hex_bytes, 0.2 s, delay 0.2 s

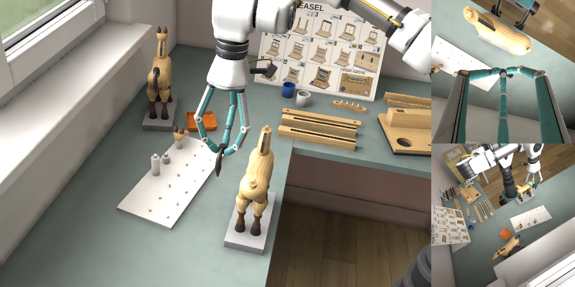R 42 569 746, -2 100 -9, -32 -9 -94, 14, tips 0 -13 199, 12 7 199, -11 7 199. Base. Camera 1535, 3 60 80, 100 -5 0

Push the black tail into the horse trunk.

8EC8698BC7EE7F37D2FFF800800800800800800800800800800800800
